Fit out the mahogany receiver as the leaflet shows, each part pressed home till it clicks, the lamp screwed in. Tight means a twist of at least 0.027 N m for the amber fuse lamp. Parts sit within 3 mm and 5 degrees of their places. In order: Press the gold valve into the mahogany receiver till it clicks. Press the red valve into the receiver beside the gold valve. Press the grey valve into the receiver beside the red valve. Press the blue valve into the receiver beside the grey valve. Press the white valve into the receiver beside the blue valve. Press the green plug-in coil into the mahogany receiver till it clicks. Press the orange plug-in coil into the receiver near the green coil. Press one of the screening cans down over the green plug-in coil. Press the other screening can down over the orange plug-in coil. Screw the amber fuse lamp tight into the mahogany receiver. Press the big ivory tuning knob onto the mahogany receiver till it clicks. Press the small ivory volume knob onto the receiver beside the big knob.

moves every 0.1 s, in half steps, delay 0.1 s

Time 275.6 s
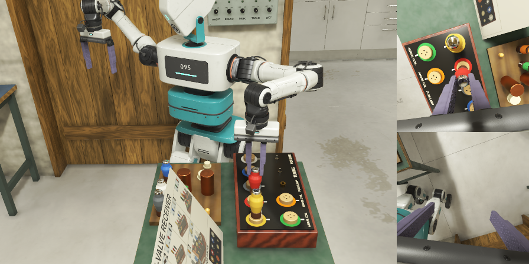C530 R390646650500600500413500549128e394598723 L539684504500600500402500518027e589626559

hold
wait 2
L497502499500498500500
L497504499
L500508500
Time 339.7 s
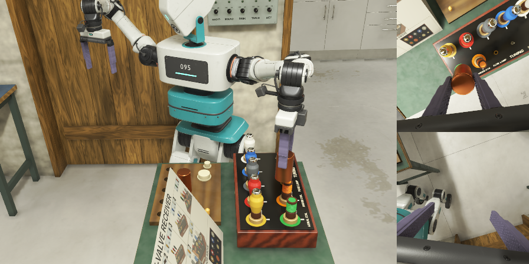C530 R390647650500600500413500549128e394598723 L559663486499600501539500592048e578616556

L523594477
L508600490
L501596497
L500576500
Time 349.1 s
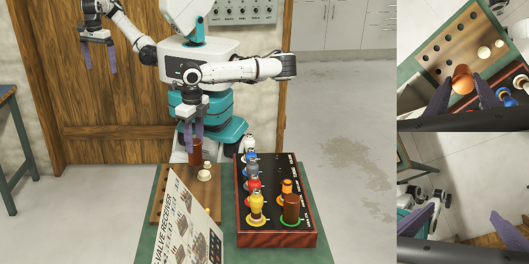C530 R390647650500600500413500549128e394598723 L493675534499600500555500583049e564613552

L595468459
L596470458
L596470458
L595470457e547506523
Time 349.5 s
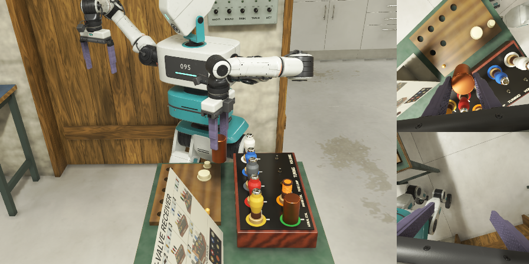C530 R390647650500600500413500549128e394598723 L514668526499600500555500583049e579616557

L594472458
L595472459
L596470458
L596470458
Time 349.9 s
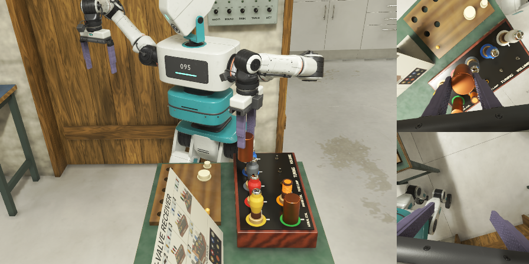C530 R390647650500600500413500549128e394598723 L535662517499600500555500583049e589618562

L596476458
L595486459
L587516462
L574550467
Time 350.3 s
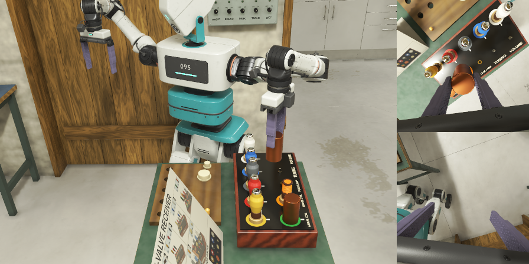C530 R390647650500600500413500549128e394598723 L556658508499600501555500583049e594621565

L549580477e527530514
L523598488
L505604497
L500602500
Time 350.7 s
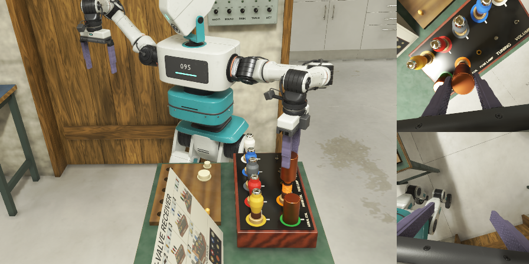C530 R390646650500600500413500549128e394598723 L565676504500600500555500583049e599627567

L500580500
L500554500
L500526500
L498508501
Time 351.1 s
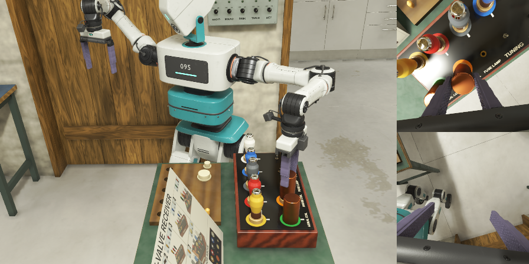C530 R390647650500600500413500549128e394598723 L565692504500600500555500584049e602633569

hold
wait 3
L500500500
L499502498
L499506498
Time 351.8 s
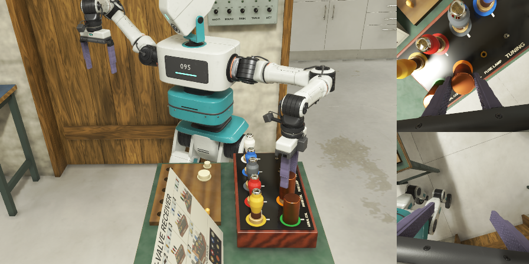C530 R390647650500600500413500549128e394598723 L565692504500600500555500583049e602634569

L500510500
L501510502
L501510502
L500510500
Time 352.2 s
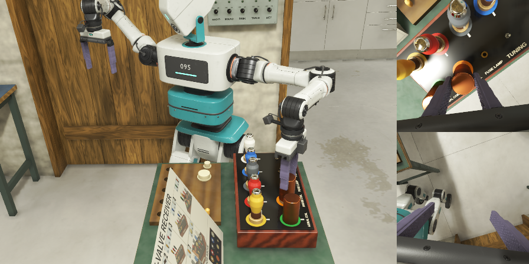C530 R390647650500600500413500549128e394598723 L565694504500600500555500583049e602634569

L500512500
L500510500
L500510500
L500510500
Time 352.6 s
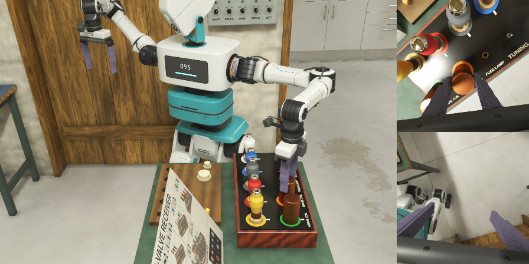C530 R390647650500600500413500549128e394598723 L565697504500600500555500583049e602634569

L500512500
L500518500
L500522500
L502526499
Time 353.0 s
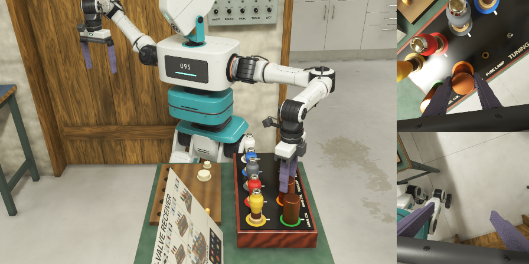C530 R390647651500600500413500549128e394598723 L565697504500600500555500583049e602635569

L502532499
L500532500
hold
hold
L500514500
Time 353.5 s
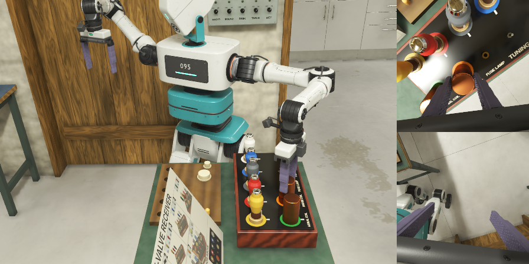C530 R390647651500600499413500549128e394598723 L565697504500600499555500583049e602635569

L500500500501500502514
L500498500
L500496500
hold
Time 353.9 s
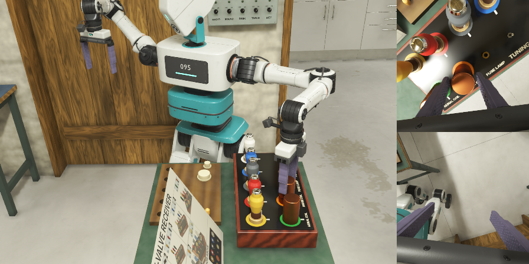C530 R390647650500600500413500549128e394598723 L565697504500600500555500583063e603635569

hold
hold
L500478500
L500452500
L495422499500510500500e490474495
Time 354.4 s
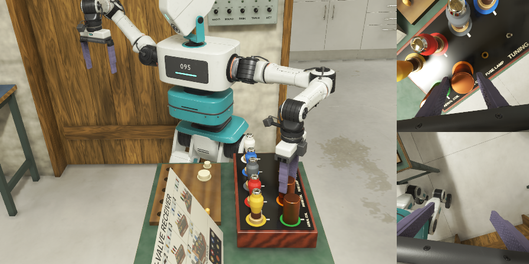C530 R390646650500600500413500549128e394598723 L565695504500600500555500583063e603635569

L484408500500520500500e481462488
L455418503502528499500
L424442506501534497471
L403472505499538498500
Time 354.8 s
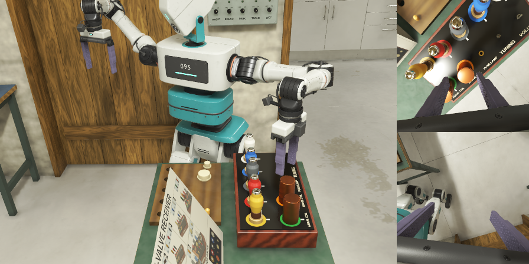C530 R390646650500600500413500549128e394598723 L560677504499600500566500575063e599628567

L393496504500538500500
L391506505501536502500
L389506506501536502500
L389506506500536500500
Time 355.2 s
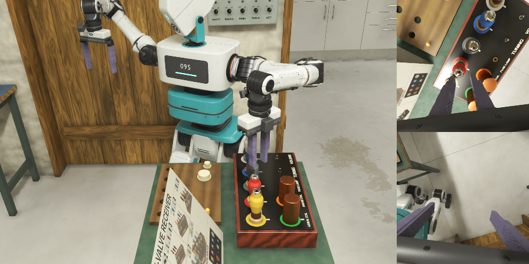C530 R390646650500600500413500549128e394598723 L538674505500600500584500554034e587622559

L391506505500536500500e428478473
L393514504499536503500
L397524503499534503500
L416552504501524502500
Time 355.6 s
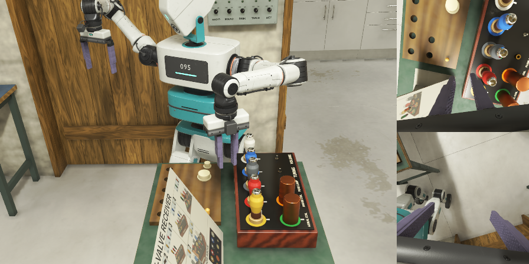C530 R390647650500600500413500549128e394598723 L514676506501600500596499529034e572618553

L439580504500512500500
L469600502498506501500
L490606499
L501608497
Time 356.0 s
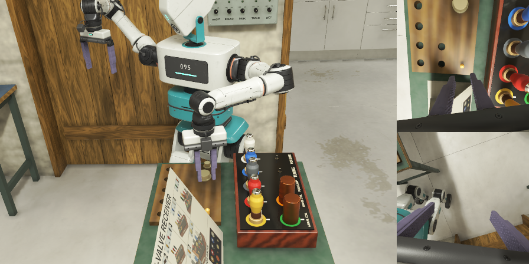C530 R390647650500600500413500549128e394598723 L500692507501600500599499517034e562624548

L500604500
L501582502e497526495
L500556500
L500526500
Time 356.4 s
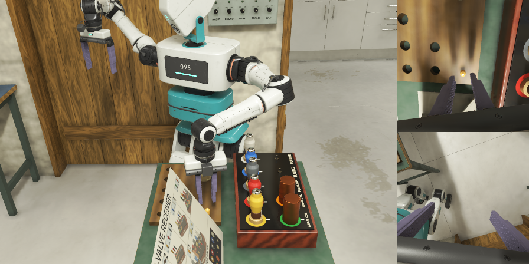C530 R390647650500600500413500549128e394598723 L500713507500600500599500517034e562632547

hold
hold
L500500500
L500502500
L500516500
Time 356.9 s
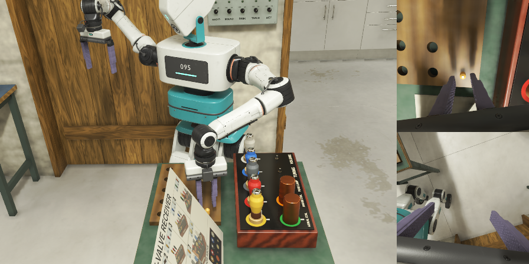C530 R390647650500600500413500549128e394598723 L500717507500600500599500517034e562633547

L501530502
L501536502
L500532500
L500520500
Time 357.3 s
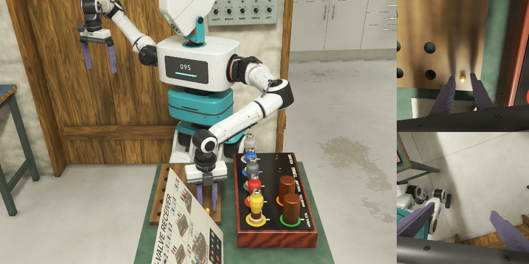C530 R390647650500600500413500549128e394598723 L500722507500600500599500517034e561635546

hold
hold
L500500500500500500478
hold
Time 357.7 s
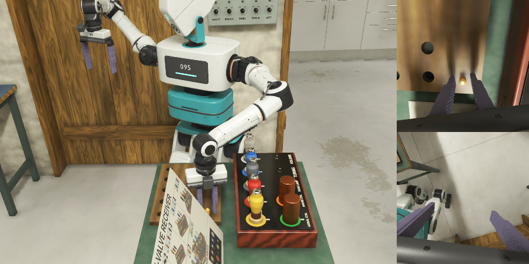C530 R390647650500600500413500549128e394598723 L500724507500600500599500517034e561636546

hold
hold
hold
hold
L500476500500500500496
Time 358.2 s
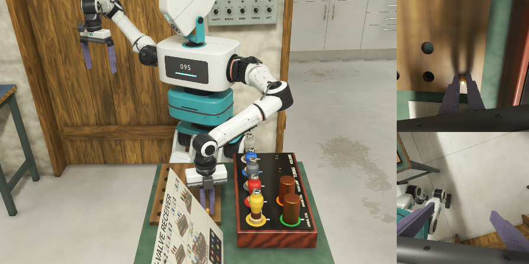C530 R390647650500600500413500549128e394598723 L500725507500600500599500517015e561636546

L500450500
L500422500
L500402500
L500390500
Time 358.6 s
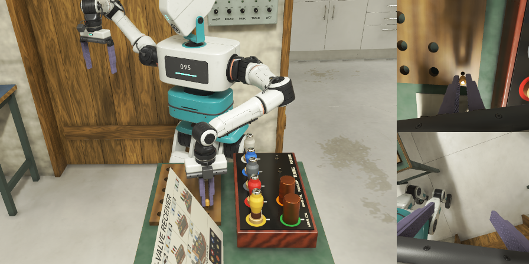C530 R390647650500600500413500549128e394598723 L500712507500600500599500517015e562633547

L501390502502498499500
L507392503502488499500e500452512
L515396502500478500500
L537406508500470500500
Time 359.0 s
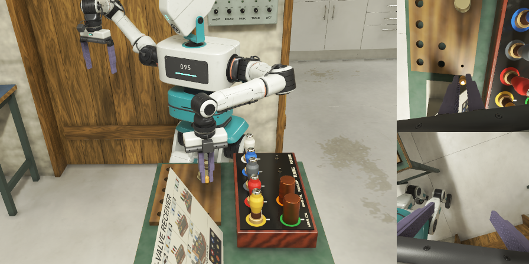C530 R390647650500600500413500549128e394598723 L501688507500600500597500523015e563623549

L560420515502466499500
L582442521502464499500
L596466524502462499500
L603484524502462499500
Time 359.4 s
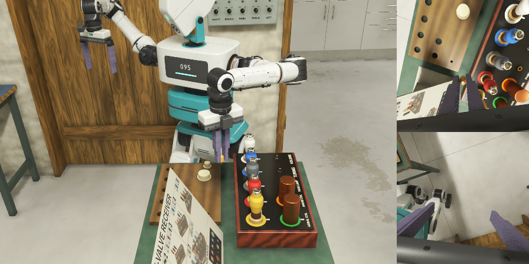C530 R390647650500600500413500549128e394598723 L515672511500600500588500547015e573617554

L606494525502462499500
L606498525501462497500
L604498526501462497500
L604496526502462499500
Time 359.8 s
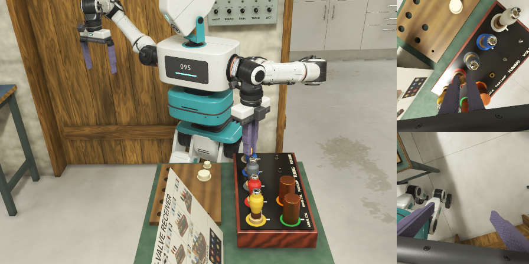C530 R390647650500600500413500549128e394598723 L538671517500600500571500570015e592622562

L603500524500462500500
L598518523500464500500
L587540520501464497500
L557570513501462497500
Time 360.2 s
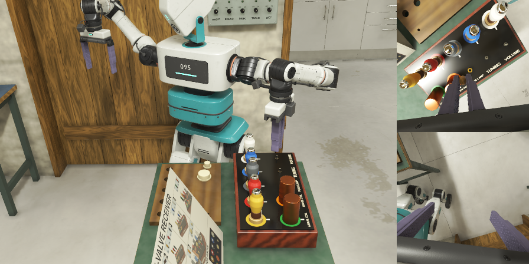C530 R390647650500600500413500549128e394598723 L558672522499600499551501586015e606633573

L527596507502462499500
L508606502502462499500
L502602499500466500500
L500580500498478501500
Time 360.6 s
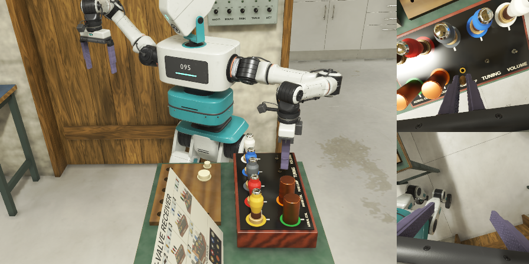C530 R390647650500600500413500549128e394598723 L566694524500600501521499598015e612641580

L500554500498490501500
L500528500
hold
hold
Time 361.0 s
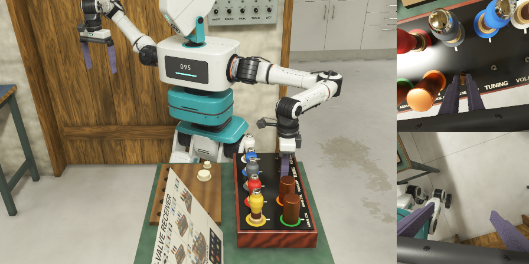C530 R390647650500600500413500549128e394598723 L566704524500600500514500599015e613643582

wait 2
L498502501
L497504502
L498506501
L500508500
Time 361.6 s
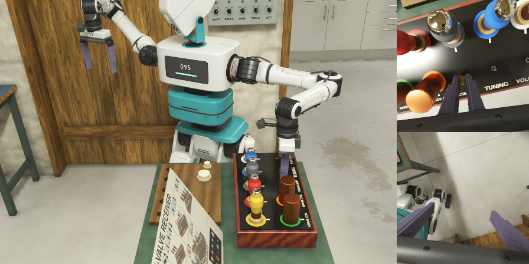C530 R390647650500600500413500549128e394598723 L565704524500600500514500599015e613644582

L500510500
L499510498500506500500
L500506500500542500500
L500504500500582500500
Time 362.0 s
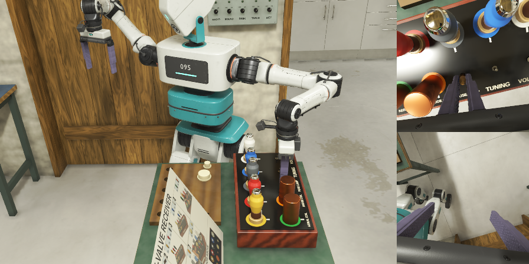C530 R390646650500600500413500549128e394598723 L565706524500600500520500598015e613644582

L500504500500602500500
L500504500500604500500
L500504500500604500500
L500504500502604499500
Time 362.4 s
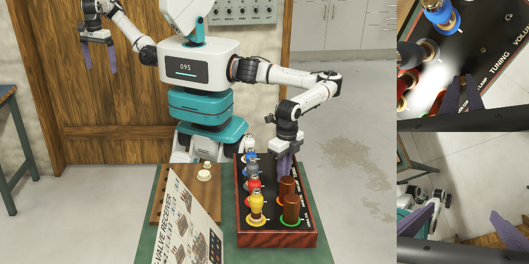C530 R390647650500600500413500549128e394598723 L565706524500600500581500559015e613644582

L500504500502604499500
L500504500500606500500
L500504500500606500500
L500504500500604500500
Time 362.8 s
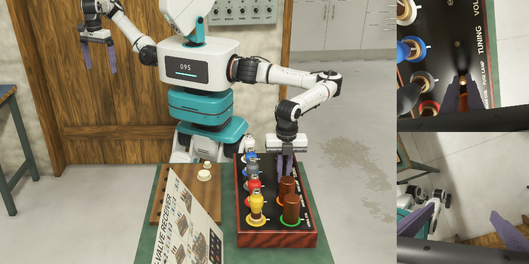C530 R390647650500600500413500549128e394598723 L565706524500600500599500485015e613643582

L498504501500604500500
L498504501500604500500
L498504501501604502500
L498504501503606501500
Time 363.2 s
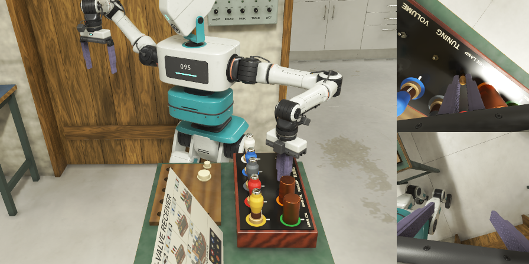C530 R390647650500600500413500549128e394598723 L565706524500600500561499420015e613643582

L498504501500606500500
L498504501500604500500
L498504501500604500500
L498504501502606499500
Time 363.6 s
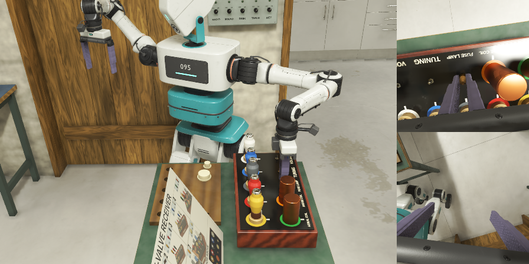C530 R390647650500600500413500549128e394598723 L566706524500600500497500400015e613643582

L498504501503606501500
L498504501501604502500
L498504501500604500500
L498504501500604500500
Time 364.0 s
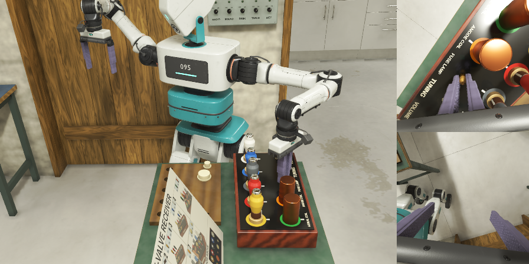C530 R390647650500600500413500549128e394598723 L565706524500600500421500438015e613643582

L498504501502606499500
L498504501502606499500
L498504501500604500500
L498504501501596502500
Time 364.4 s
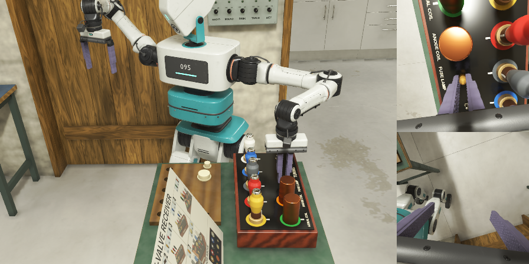C530 R390647650500600500413500549128e394598723 L565706524501600500401501512015e613643582

L498504501501562502500
L498504501500524500500
hold
hold
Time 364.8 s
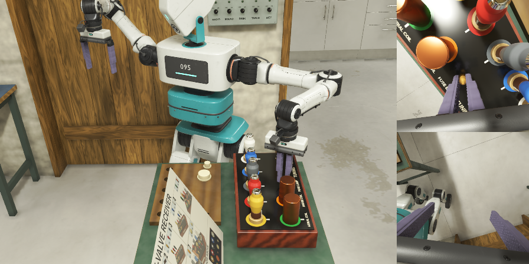C530 R390647650500600500413500549128e394598723 L565706524500600499412500547015e613643582

L500500500
L500500500500500500500
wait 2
L500500500500500500510
L500500500500500500508
hold
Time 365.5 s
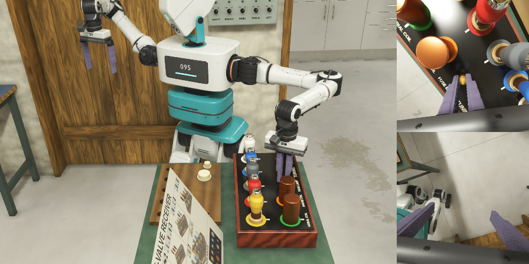C530 R390646650500600500413500549128e394598723 L565706524500600500412500547015e613643582

hold
L500500500500482500500
L500502500500440500500
L498502501501406502500
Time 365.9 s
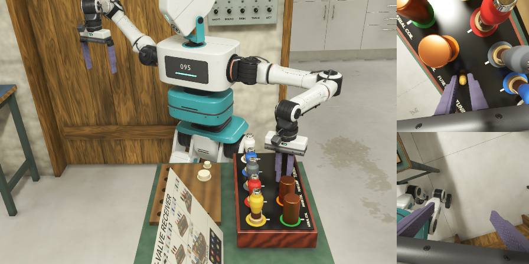C530 R390647650500600500413500549128e394598723 L565706524500600500409500542023e613643582

L498502501501392502500
L500500500500390500500
L500500500500390500500
L500500500500390500500
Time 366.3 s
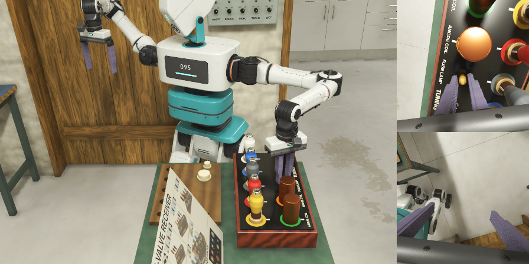C530 R390647650500600500413500549128e394598723 L565707524500600500409500458023e613643582

L500500500500390500500
L499500498500390500500
L500500500500388500500
L500500500500388500500
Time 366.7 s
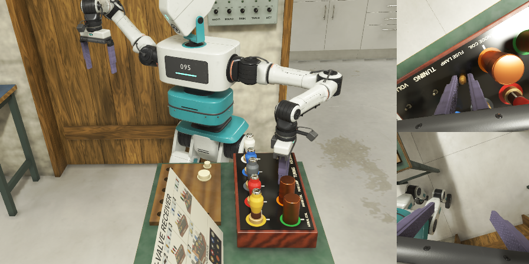C530 R390647650500600500413500549128e394598723 L565707524500600500459500409023e613643582

L500498500500390500500
L500500500500390500500
L500500500500390500500
L500500500500390500500
